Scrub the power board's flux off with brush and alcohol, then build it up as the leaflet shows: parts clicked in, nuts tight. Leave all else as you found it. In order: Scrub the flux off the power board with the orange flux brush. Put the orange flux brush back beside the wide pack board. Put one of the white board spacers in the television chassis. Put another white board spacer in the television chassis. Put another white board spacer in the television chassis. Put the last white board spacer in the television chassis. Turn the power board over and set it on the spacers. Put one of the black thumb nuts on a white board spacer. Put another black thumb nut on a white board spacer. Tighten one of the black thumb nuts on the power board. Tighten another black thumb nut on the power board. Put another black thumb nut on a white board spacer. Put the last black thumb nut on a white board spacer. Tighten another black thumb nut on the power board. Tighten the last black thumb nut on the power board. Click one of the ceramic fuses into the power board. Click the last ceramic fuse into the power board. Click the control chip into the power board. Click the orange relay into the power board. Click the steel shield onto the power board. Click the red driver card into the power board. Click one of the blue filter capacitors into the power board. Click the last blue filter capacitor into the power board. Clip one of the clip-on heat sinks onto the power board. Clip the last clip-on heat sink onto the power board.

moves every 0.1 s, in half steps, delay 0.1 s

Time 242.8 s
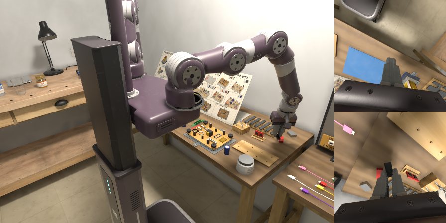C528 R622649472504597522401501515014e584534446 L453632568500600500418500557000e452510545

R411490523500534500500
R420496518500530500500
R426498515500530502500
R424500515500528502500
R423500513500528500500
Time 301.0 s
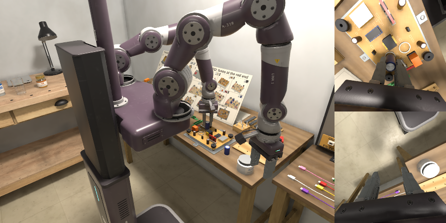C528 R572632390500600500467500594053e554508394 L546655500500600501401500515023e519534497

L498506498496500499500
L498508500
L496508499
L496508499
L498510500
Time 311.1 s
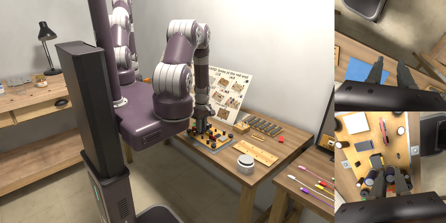C528 R536658495500600500420500440034e527536472 L446632558500600499419500558034e445507546

hold
hold
R501478496
R501450496
R500420498
R498402498
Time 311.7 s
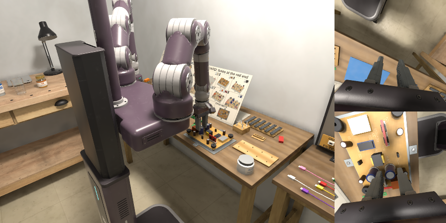C528 R536651495500600500420500440035e526527469 L446632559500600499419500558034e445507546

R500406498
R500428498
R500456498
R500482500
hold
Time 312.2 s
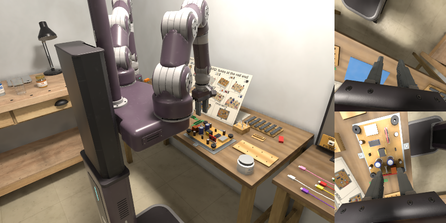C528 R536632495500600500420500440035e523514463 L446632558500600499419500558034e445507546

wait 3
R501498496
hold
R501498496
hold
R499500496
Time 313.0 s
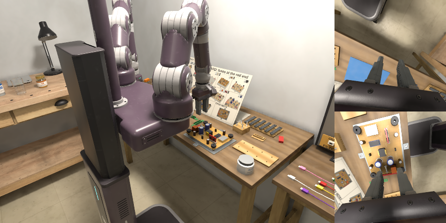C528 R536632495500600500420500440035e523514463 L446632558500600499419500558034e445507546

hold
B500501500
R500498498 B501505500
B503511500
B504518500
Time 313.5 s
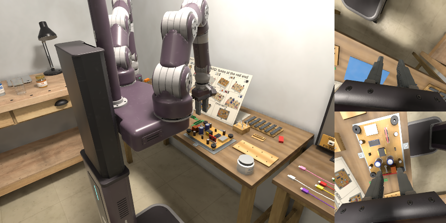C528 R535632497500600500420500440035e522515465 L445632560500600499419500558034e444507548

B506525500
B508532500
B509538500
B510544500
B511549500
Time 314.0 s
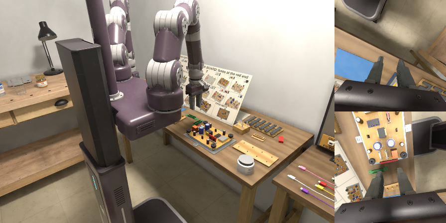C528 R528632514500600500420500440035e515515482 L437632578500600499419500558034e436507565

B513553500
B514557500
B514560500
B515564500
B515566500
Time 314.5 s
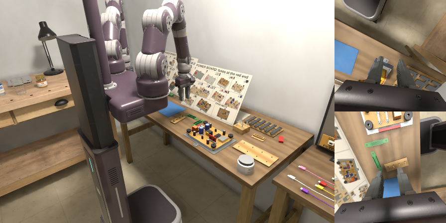C528 R514632545500600500420500440035e502515513 L424632608500600499419500558034e423507595

B515566500
B516566500
B516566500
B515564500
B515562500
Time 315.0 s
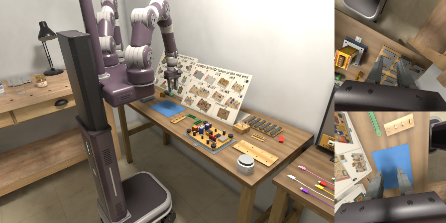C528 R499632579500600500420500440035e487515546 L409632642500600499419500558034e408507629

B514560500
B513556500
B512551500
B511547500
B509541500
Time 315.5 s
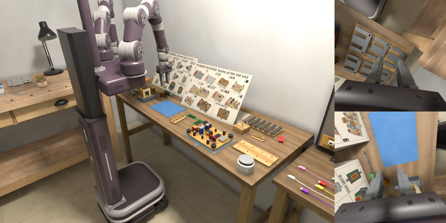C528 R487632607500600500420500440035e474514575 L397632671500600499419501558034e396506657

B508535500
B507529500
B506523500
B504516500
B502508500
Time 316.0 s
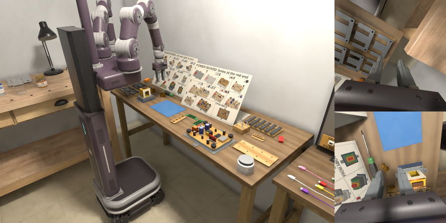C528 R481632621500600500420500440035e468514588 L390632685500600499419501558034e390506671

hold
hold
hold
hold
hold
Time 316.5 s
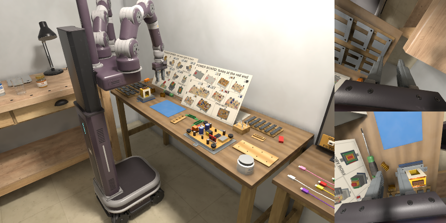C528 R481632621500600500420500440035e468515589 L390632685500600499419500558034e389507672

R501516506500486500500
R501536514500472500503
R504554523500460500500
R505566529502450500500
R504572533502444500500
